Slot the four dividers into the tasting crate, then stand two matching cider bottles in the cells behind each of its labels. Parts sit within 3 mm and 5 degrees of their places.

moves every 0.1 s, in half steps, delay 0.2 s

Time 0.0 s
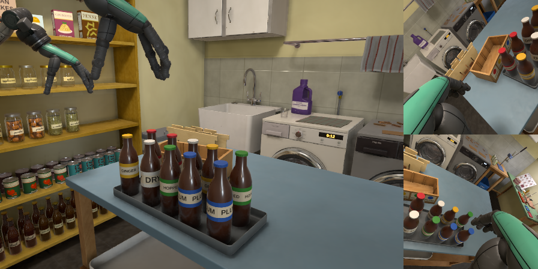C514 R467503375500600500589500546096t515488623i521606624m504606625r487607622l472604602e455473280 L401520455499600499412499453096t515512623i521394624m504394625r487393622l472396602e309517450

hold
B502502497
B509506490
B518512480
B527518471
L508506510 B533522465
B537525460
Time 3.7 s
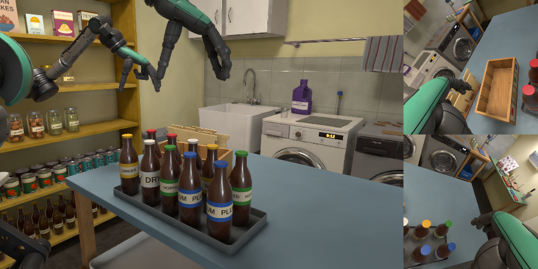C514 R495503378500600500597500524096t515488623i521606624m504606625r487607622l472604602e461473289 L450520473499600500403499476096t515512623i524395624m506394625r490460566l478461561e361519489

Le538544491
Le543546488
Le542542486
hold
hold
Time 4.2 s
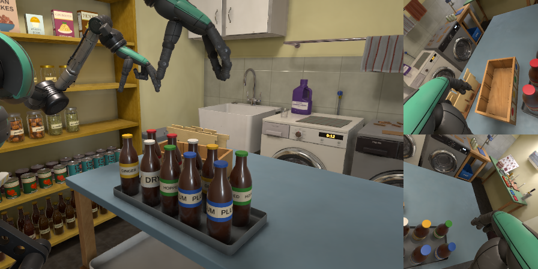C514 R495503379500600500597500524096t515488623i521606624m504606625r487607622l472604602e461473289 L450520473499600499403499476096t515512623i524395624m506394625r490460566l478461560e371531486

hold
hold
hold
R499500480 L514500514500496500500t500496501i500507501m500504500e493482508
R499500457 L534500530500490500500t500491501i500512501m500509500e487458517
R497498428 L556498551500484500500t500489501i500514501m500512500e492438521
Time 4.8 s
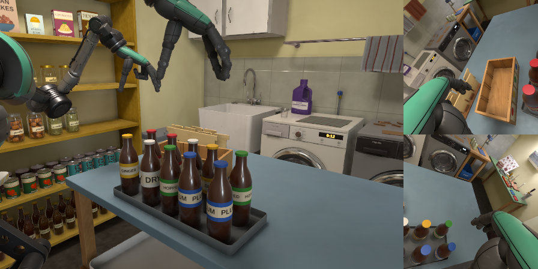C514 R495503378500600500597500524096t515488623i521606624m504606625r487607622l472604602e461473288 L450520473499600500403499476096t515512623i524395624m506394625r490460566l478461560e371530486

R495498404 L572496565501478498500t500487500i500512500m500512500e515438516
R496498392 L578496576501474498500t500488500i500511500m500512500e544464508
R496500390 L583498582499474497500t500487500i500511500m500512500
R496498390 L585498581501474498500t500486500i500511500m500512500
R496500392 L585500581501474498500t500487500i500512500m500512500
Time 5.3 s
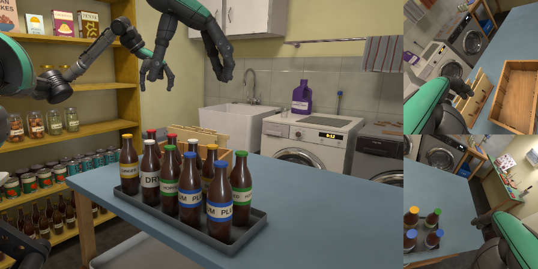C514 R494503353501600501597499524096t515488623i521606624m504606625r487607622l472604602e452480267 L469520491499600499410498457064t515493624i524416626m506413625r490460566l478461560e378519489

R494500389 L586502579503474499500t500489500i500512500m500512500
R494500389 L584506578503474499500t500491500i500513500m500512500
R496498392 L583516576503476497500t500491500i500506500m500512500
R497498401 L581528575503476497500t500491500i500505500m500505500
R496498426 L576548571503478499500t500497500m500505500
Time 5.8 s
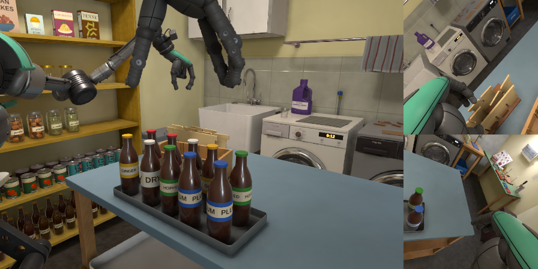C514 R493503325501600501597499524096t515488623i521606624m504606625r487607622l472604602e436491249 L490521511499600499421499438029t515477624i524434626m506431625r490460566l478461560e401518484

R499498452 L568566564501480498500t500497500
R499500478 L556586551501482498500t500496499i499504499m500504499
R500500494 L545598540503486497500t500498500i500501500m500501500
L531604526503490497500
L520604516
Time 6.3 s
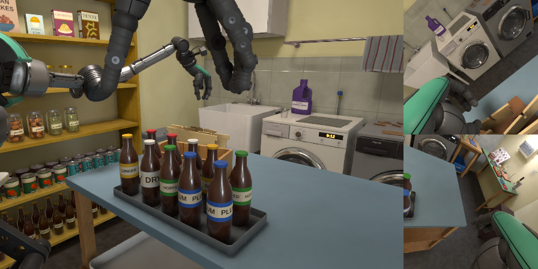C514 R492503313500600500597499524096t515488623i521606624m504606625r487607622l472604602e428496244 L505537525499600499432499427018t515470624i523437625m506437625r490460566l478461560e415516475

L510586508i500499500
L506560502
L502530501
hold
hold
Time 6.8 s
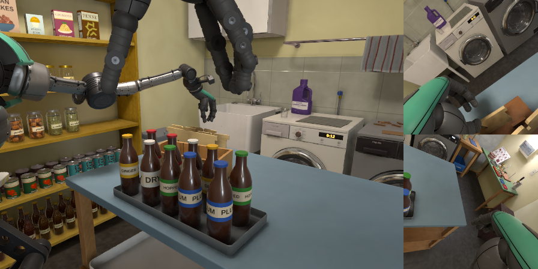C514 R492503313500600500597500524096t515488623i521606624m504606625r487607622l472604602e428496244 L509558528500600500434500425019t515470624i524436626m506436625r490460566l478461560e417522473

hold
hold
L498512499500498500500
L497526497
L497538497
L498540499
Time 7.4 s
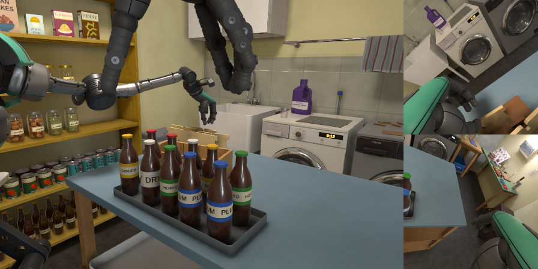C514 R492503313500600500597500524096t515488623i521606624m504606625r487607622l472604602e428496244 L508561528500600500435500424019t515470624i524436626m506436625r490460566l478461560e416523473

L500540500
L501536498
L501522498
L500508500
hold
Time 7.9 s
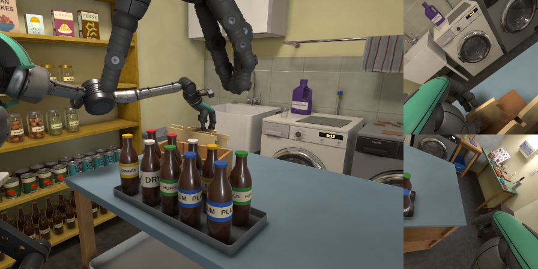C514 R492503313500600500597500524096t515488623i521606624m504606625r487607622l472604602e428496244 L508570528500600500435500424019t515470624i524436626m506436625r490460566l478461560e416527472

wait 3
Lt500495500i500506500m500505500
hold
Lt500495500i500506500m500505500
Lt500495500i500506500m500506500
Lt500495500i500506500m500505500
